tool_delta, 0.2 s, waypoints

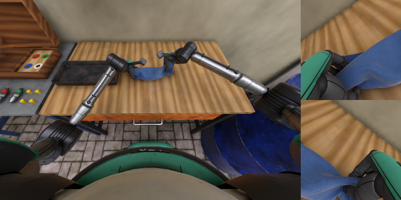R 90 448 468, -14 99 3, -14 -5 99, 0, tips 14 36 124, 17 50 125, 5 48 126, -12 50 121, -27 49 110. L -106 470 433, 10 99 3, 7 3 -100, 29, tips 16 -28 122, 21 -70 124, 4 -76 124, -13 -75 122, -28 -77 109. Base. Head 0 54. Camera 1284, 0 88 48, 100 0 0

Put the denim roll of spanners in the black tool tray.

R500500500t503523491i502485494m500493496r500500500l500500500 L500500500500500500471t502477492i500515496m500511498r500507500l500507500 B500500500
